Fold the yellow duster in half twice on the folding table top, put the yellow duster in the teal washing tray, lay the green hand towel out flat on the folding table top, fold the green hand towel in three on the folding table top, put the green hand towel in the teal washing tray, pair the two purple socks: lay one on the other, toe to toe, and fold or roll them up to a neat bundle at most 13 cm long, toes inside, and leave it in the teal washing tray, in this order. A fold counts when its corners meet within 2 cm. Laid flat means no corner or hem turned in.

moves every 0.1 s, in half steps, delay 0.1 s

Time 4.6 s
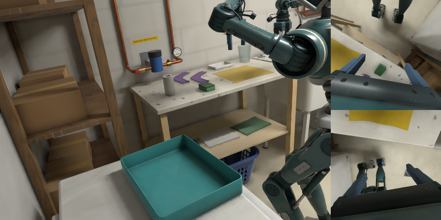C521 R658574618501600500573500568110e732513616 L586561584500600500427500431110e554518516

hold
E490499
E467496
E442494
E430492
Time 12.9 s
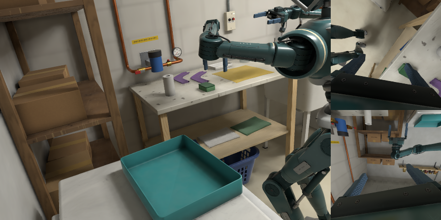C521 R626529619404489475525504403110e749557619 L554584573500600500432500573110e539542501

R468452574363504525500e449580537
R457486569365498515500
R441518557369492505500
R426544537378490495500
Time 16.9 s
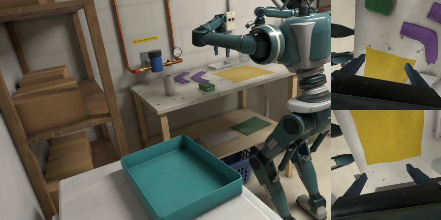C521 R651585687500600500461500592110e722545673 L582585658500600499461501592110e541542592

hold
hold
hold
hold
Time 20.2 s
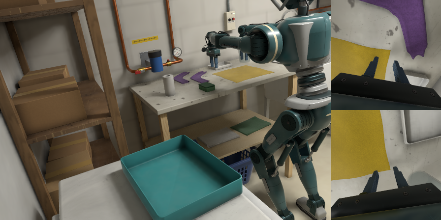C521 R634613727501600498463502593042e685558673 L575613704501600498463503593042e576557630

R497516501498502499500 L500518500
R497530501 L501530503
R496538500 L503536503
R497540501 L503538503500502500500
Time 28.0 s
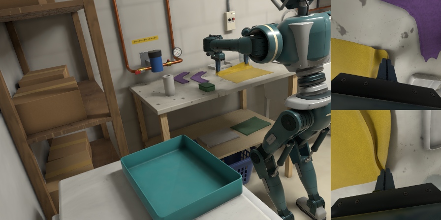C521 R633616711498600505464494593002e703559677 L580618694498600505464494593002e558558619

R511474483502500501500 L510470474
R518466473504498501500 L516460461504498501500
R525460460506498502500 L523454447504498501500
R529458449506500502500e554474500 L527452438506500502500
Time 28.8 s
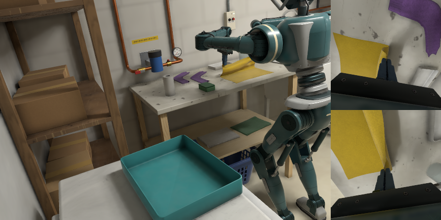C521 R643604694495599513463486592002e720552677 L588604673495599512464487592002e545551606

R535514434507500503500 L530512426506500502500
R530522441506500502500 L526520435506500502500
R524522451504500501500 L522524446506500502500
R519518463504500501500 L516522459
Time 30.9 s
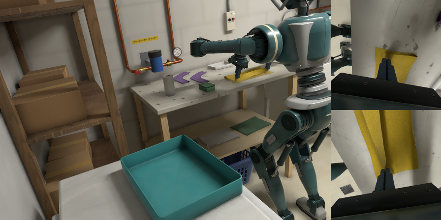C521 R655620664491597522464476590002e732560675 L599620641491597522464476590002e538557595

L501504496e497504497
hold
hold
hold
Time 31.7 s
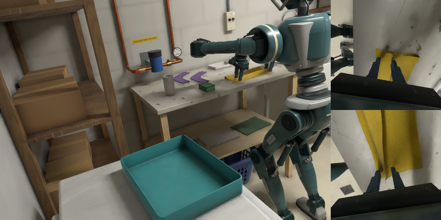C521 R656621664491597522464476590030e732560675 L600621640491597522464476590030e538557595

R508488480481500493500 L509488478481500493500
R509478478476500490504 L507478477476500490505
R501462496478500491500 L501462498478500491500
R492448520483500493509 L491448522483500493511
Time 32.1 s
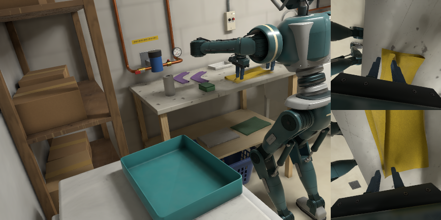C521 R658617659497600507463492593034e732558675 L601617636497600507463492593035e538555595

R482440545489500496500 L482442545491500496500
R478440556 L478442556494500498503
R481454548497500501500 L481454548
R487470532 L487470532
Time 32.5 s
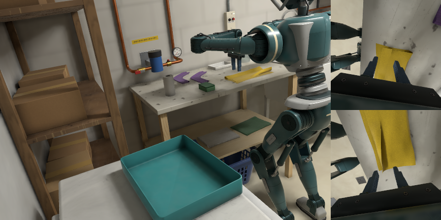C521 R654606668500600501463499593042e729553676 L598606644500600500463500593045e539551597

R494486515500500500500 L494486515
R499496504501500498503
hold
L500500500
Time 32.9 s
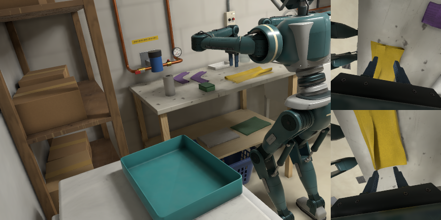C521 R652602672500600500463500593045e727552676 L597602648500600500463500593045e540550598

hold
hold
hold
L501508498
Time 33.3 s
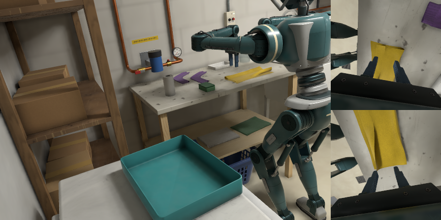C521 R652602672500600500463500593045e727552676 L597602648500600500463500593045e540549598

L501520496500500500497e497500497
L502536494
L503546493502500501500
L504554491
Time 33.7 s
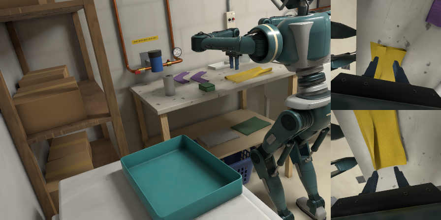C521 R652602672500600500463500593045e727552676 L597609647500600501463499593042e540552598

L504556491502500501497
L503550493
L501542496
L501534498
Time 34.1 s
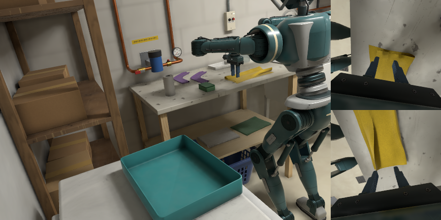C521 R652602672500600500463500593045e727552676 L598620646499600501463498593039e540557598

L501528498
L500520500
L500512500
L500506500
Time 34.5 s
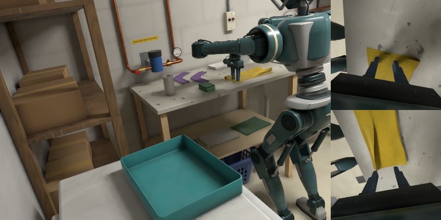C521 R652602672500600500463500593045e727552676 L598624645499600501463498593039e540559598

hold
hold
L501508496502500501490
L503508493502500501490
L503508493504498501490
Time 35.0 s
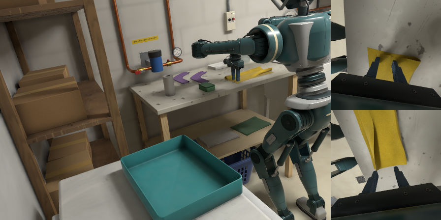C521 R652602672500600500463500593045e727552676 L598624645499600502463498593030e540559598

L502508494506498502490
L504508491509500504490
L504506491511500504490
L502508490511500504500
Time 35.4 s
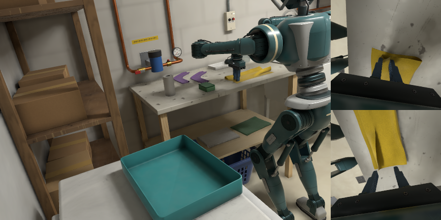C521 R652602672500600500463500593045e728552676 L599624643496600508463491592012e539559597

L502508490509500504494
L503508488504500501494
L501508492
hold
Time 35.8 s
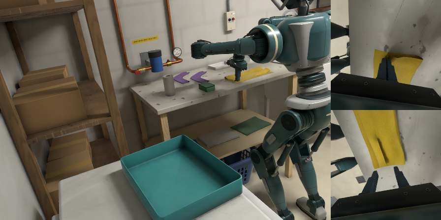C521 R652602672500600500463500593045e728552676 L600624642495599514463486592002e538560596

L500506494
L500498494496500499500
L501488492493500497500e498484499
L500476496493500497500e499480502
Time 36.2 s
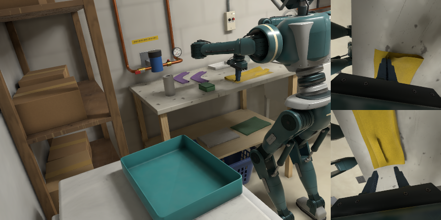C521 R652602672500600500463500593045e727552676 L600623641496599511463488592002e538558596

L501470496492500499500
L501472496493500497500
L501478496493500497500
L499488497
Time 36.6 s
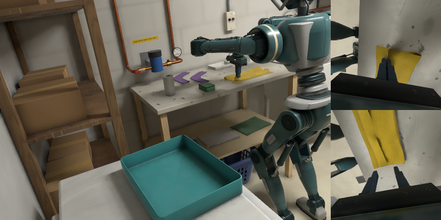C521 R652602672500600500463500593045e727552676 L600617640498600505463494593002e538555596

hold
hold
hold
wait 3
R500510500
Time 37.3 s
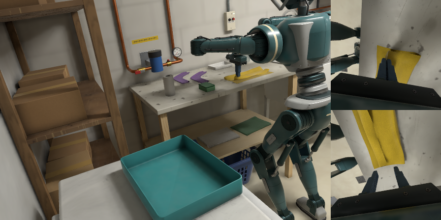C521 R652602672500600500463500593045e727552676 L600616640498600505463495593002e538555596

R499520497500500500497
R497534497502500501500
R497548497
R498556495501500503500e500520500
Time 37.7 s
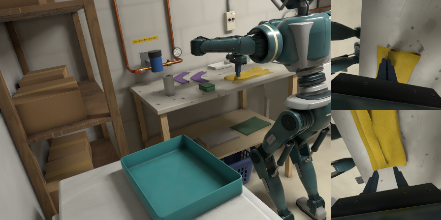C521 R652607672500600501463499593042e727554676 L600616640498600505463495593002e538555596

R498556495
R497550497502500501500
R499544497502500501497
R501536498
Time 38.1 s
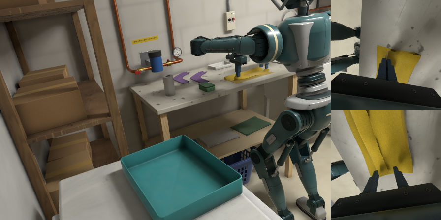C521 R651619671499600502463498593042e727559676 L600616640498600505463495593002e538555596

R500528500
R500520500
R500512500
hold
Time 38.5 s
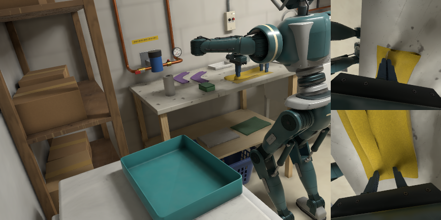C521 R651624670499600502463498593039e727562676 L600616640498600505463495593002e538555596

hold
hold
R501508496500502500490
R503510493502502501490
R503508493504500501490
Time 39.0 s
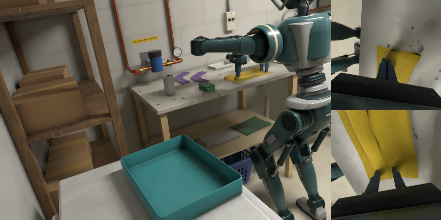C521 R652624670499600502464497593029e727562676 L600616639498600505463495593002e538555596

R503508493506500502490
R503508493509500504490
R505508493511500504490
R505508493511500504500
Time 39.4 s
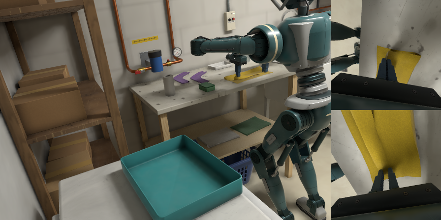C521 R652624668496600508464491593009e728562676 L600616639498600505463495593002e538555596

R505508493509500504495
R506510490
R505510493503500499500
R505508493
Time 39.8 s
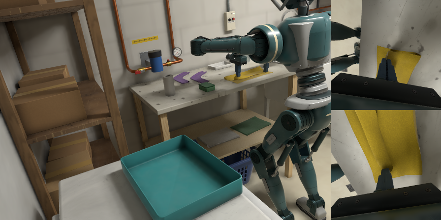C521 R653624666494599513464485592000e729562676 L600616640498600505463495593002e538555596

R505506493498500499500
R504498495496500499500
R504488495494500498500
R501476496493500497500
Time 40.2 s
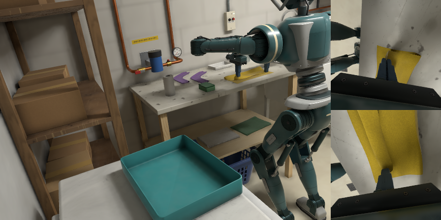C521 R653623665495599511463488592000e729562676 L600616640498600505463495593002e538555596

R501470496491500496500
R501472496491500496500
R501478496494500498500
R499488497
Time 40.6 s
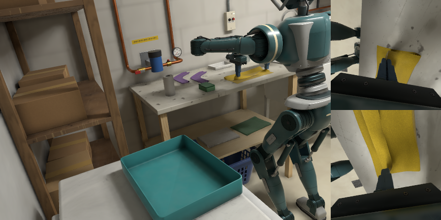C521 R654618665497600506463494593000e729560676 L600616640498600505463495593002e538555596

R500496500498500499500
R500500500
hold
hold
hold
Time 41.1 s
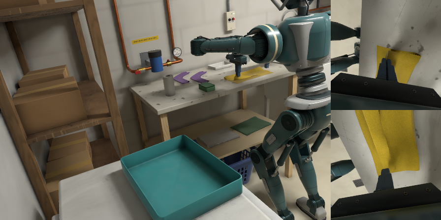C521 R654617664498600505463495593000e729559676 L600616640498600505463495593002e538555596

R499500502500500500507
R499502504498500499512
R495502507e497496501
R493502508496500499513e495494502
R491502511496500499500
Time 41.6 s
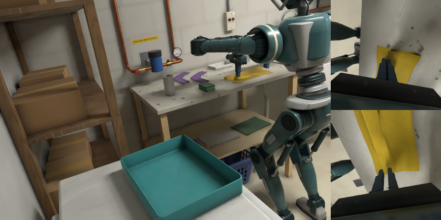C521 R653617665498600504463496593016e728558676 L600616640498600505463495593002e538555596

R490502513494500498512
R491500511
R494502510496500499503
R495500507
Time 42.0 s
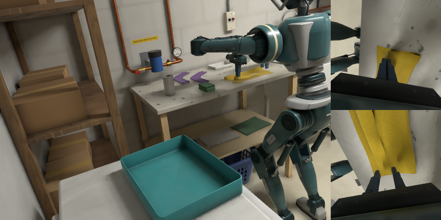C521 R651617668500600500463500593033e726559676 L600616640498600505463495593002e538555596

R499500504498500499500
R499500502
hold
hold
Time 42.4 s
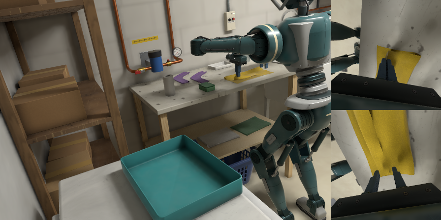C521 R650617669500600499463501593036e725559677 L600616640498600505463495593002e538555596

R502506501
R502512501
R501520503
R501524503
